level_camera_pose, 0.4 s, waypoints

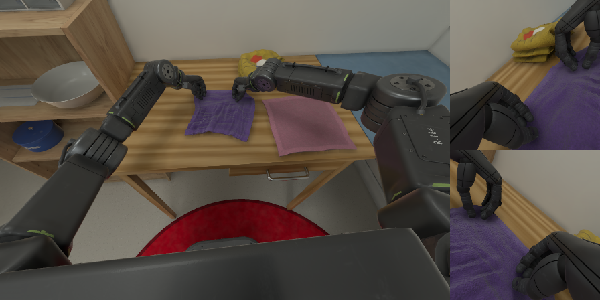R 44 466 541, -22 98 2, -36 -10 93, 6, tips 13 30 104, 17 49 105, 3 48 105, -11 49 102, -24 50 92. L -93 469 555, 27 96 -1, -46 12 -88, 8, tips 14 -30 105, 17 -50 105, 3 -51 105, -10 -51 102, -23 -53 92. Base. Head -6 57. Camera 1264, 0 84 54, 100 0 0
R511617385478598502464490593006t500500500i500500500m500500500r500500500l500500500 L477617389527596499454512412008t500500500i500500500m500500500r500500500l500500500 B500500500 E500500

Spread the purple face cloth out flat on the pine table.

R511617385478598502464490593007t499501500i500499500 L471619388527596498454511412014t496506500m500501500r500500501 E500499
